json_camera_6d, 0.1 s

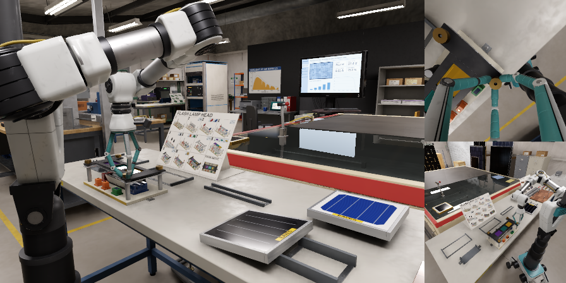R -284 109 964, 2 98 19, -51 17 -84, 19, tips 0 -15 198, 15 7 198, -14 7 199. Base. Camera 374, -2 -98 -18
{"arm": {"position": [-0.284, 0.109, 0.964], "rotation": [0.858, 0.078, -0.507, -0.513, 0.169, -0.842], "gripper": 0.019, "thumb": [0.000, -0.015, 0.198], "index": [0.015, 0.007, 0.198], "middle": [-0.014, 0.007, 0.199]}, "base": [0.000, 0.000, 0.000]}

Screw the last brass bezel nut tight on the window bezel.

{"arm": {"position": [-0.283, 0.108, 0.963], "rotation": [0.368, 0.155, -0.917, -0.929, 0.083, -0.359], "gripper": 0.004, "thumb": [0.000, 0.001, 0.192], "index": [-0.010, -0.004, 0.187], "middle": [0.011, -0.005, 0.188]}, "base": [0.000, 0.000, 0.000]}
